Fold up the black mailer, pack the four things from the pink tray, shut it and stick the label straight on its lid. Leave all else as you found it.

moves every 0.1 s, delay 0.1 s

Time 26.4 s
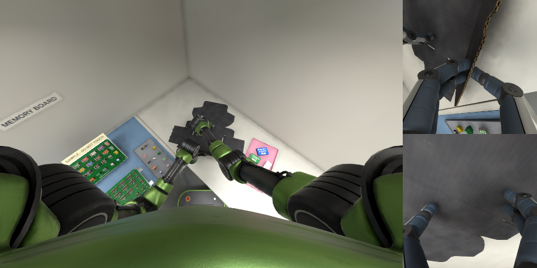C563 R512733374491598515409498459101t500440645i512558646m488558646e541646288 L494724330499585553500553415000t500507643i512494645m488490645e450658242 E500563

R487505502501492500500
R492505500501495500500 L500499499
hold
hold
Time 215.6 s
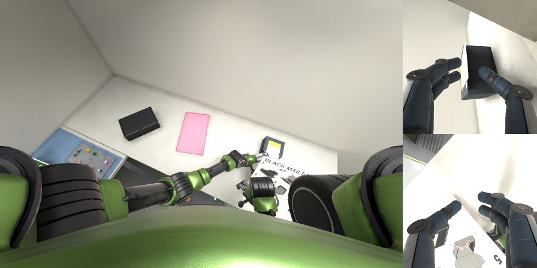C563 R561699268482594530452466581025t500478646i512520646m488520647e564630181 L604710316596518520482598496026t500522645i512479647m488479646e484651265 E500563

hold
L512499503500501499500
L524499506t500496499i500503499m500502499
L526498506500501499500t500497500i500504500m500503500
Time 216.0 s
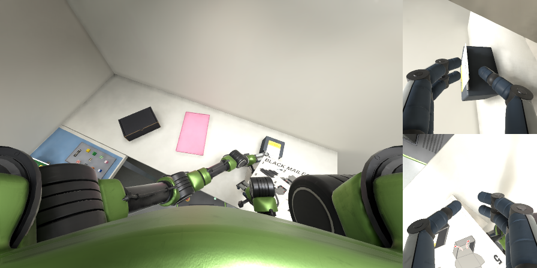C563 R561698268482594530452466581025t500478646i512520646m488520647e564630181 L605710316596518520483598496026t500522645i512479647m488479646e485650266 E500563

L519500503t500496500i500504500m500504500
L509500501
Lt500497500m500501500
Lt500499500m500501500
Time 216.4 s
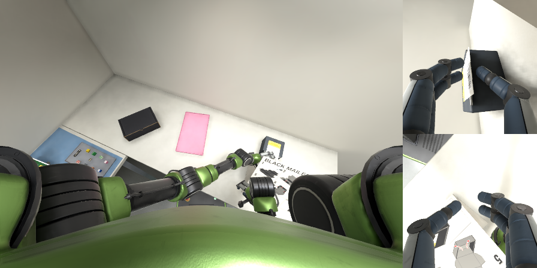C563 R561699268482594529452466581025t500478646i512520646m488520647e564630180 L612710318597517519483599497018t500518645i512483647m488483646e493646270 E500563

Lt500497499i500503499m500502500
Lt500498500i500503500
Li500502500m500501500
Lt500496499i500503499m500503499
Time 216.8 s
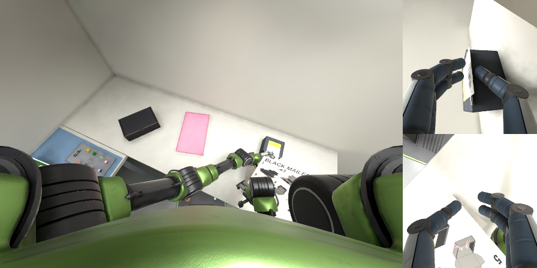C563 R561698268482594530452466581025t500478646i512520646m488520647e564630181 L613710318597517519483599496013t500515645i512485646m488484646e494646270 E500563

Lt500499500i500501500m500501500
Lt500497499i500503499m500503499
Lt500498501i500503501m500503501
Lm500503501
Lt500501501i500499501m500499501
Lt500496499i500503499m500503499
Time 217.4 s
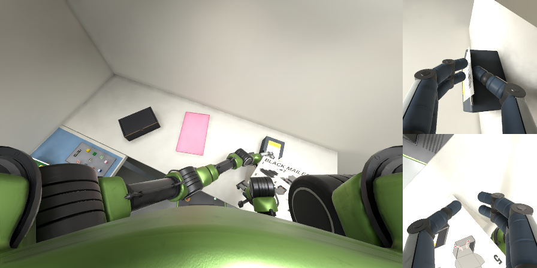C563 R561699268482594530452466581025t500478646i512520646m488520647e564630181 L613710318597517519483599496007t500512645i512489647m488487647e494646270 E500563

Lt500496500i500505500m500505500
Lt500495500m500505500
Lt500496500i500505500m500504500
Li500501500m500505500
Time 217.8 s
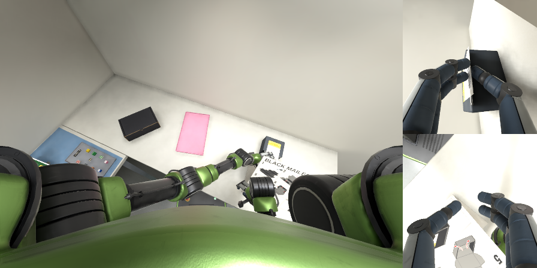C563 R561699268482594530452466581025t500478646i512520646m488520647e564630181 L612710318597517519483599496000t500509646i512492647m488491647e494646270 E500563

Li500503498m500502499
Lt500494497i500506497m500504498
Lt500492496i500508497m500506497
Li500507497
Lt500492496i500508497
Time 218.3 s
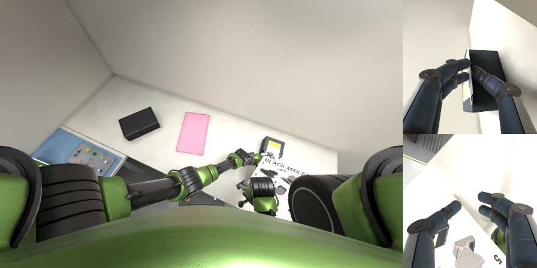C563 R561699268482594530452466581025t500478646i512520646m488520647e564630181 L613710318597517519483599496000t500508645i512493647m488493646e494646270 E500563

hold
hold
L499494499
L499487500
L499475500
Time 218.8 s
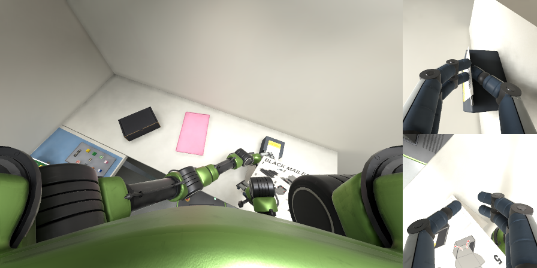C563 R561699268482594530452466581025t500478646i512520646m488520647e564630181 L613709318597517519483599496000t500507645i512493647m488493646e493646270 E500563

L498465499501501500500
L498461499503502499500
R497501501500498500500t500501500m500499500 L497463501507503499500
R487508509501487503500i500499500 L493471504513506499500
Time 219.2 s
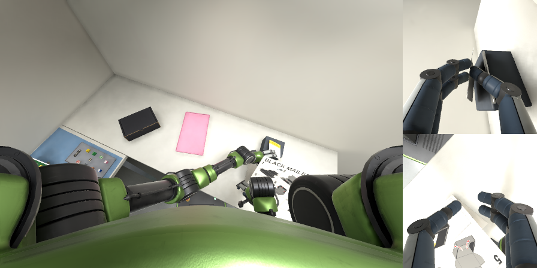C563 R561699268482594529452466581025t500478646i512520646m488520647e564630180 L613701318597517518483599497000t500507644i512494646m488493646e489648267 E500563

R476513519503475507500i500501500 L489478508518509499500
R467509526504466509500t500504499i500498500m500497499 L482486513518508499500
R462500528506463508500t500501500i500501500m500499500 L476490517516506499500
R459492528507462507500t500504499i500498500m500497499 L463494521513502499500
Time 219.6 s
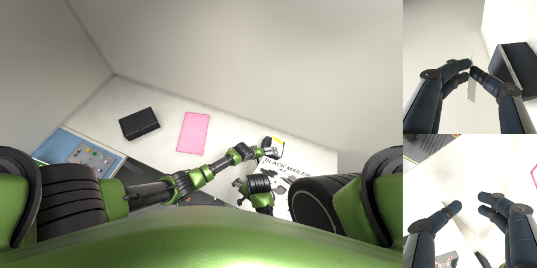C563 R555702274470592526437460567023t500480646i512520646m488519647e570634186 L610691320598514512485597516000t500507644i512494646m488493646e485650267 E500563

R459489526508463506500t500500501m500499500 L451495524509499499500
R470491518506474504500t500503499m500498499 L438496524503495499500
R483495508504486502500t500499500m500501500 L431496522498491499500
Rt500499500 L426496519494489498500
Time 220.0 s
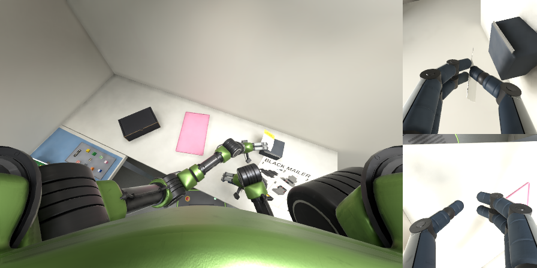C563 R542699282454587517419451533019t500482645i512519646m488517646e580641196 L594689328598512514485595527000t500507644i512494646m488493646e474654263 E500563

Rm500501501 L425495517492487498500
L424495516491486497500
L424495515491485497500
R500500500 L424495513491484498500
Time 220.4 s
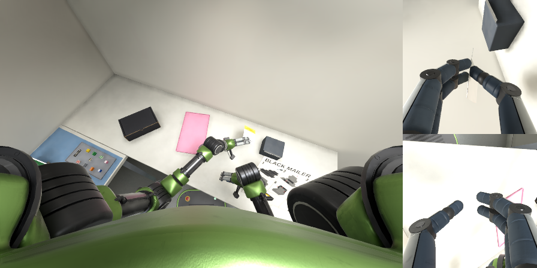C563 R541698283453587517418450528020t500481645i512518646m488518647e581641197 L569688335596512527483597517000t500507644i512494646m488493646e460658254 E500563

L424494512491482498500
L424494510491481498500
L424493509491480498500t500494497m500506497
L424492508491480498500
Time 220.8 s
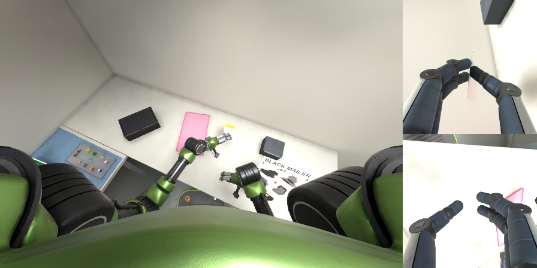C563 R541699283453587517418450529020t500481645i512518646m488518647e581641197 L543686339589513544484599503000t500507644i512494646m488493646e450658242 E500563

L429492507492480498500
L450494504495485498500
L474497502
hold
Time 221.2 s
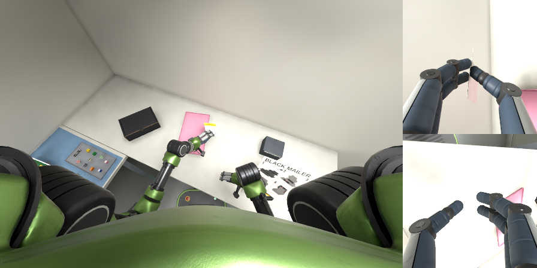C563 R541699283453587517418450529020t500481645i512518646m488518647e581641197 L521684342579516559486599491000t500507644i512494646m488494646e446656230 E500563

L498500501
hold
hold
hold
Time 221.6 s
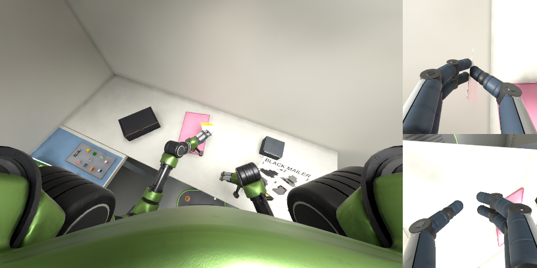C563 R541699283453587517418450529020t500481645i512518646m488518647e581641197 L517684342576516563487599490000t500507644i512494646m488494646e446656229 E500563

hold
hold
L500501500
hold
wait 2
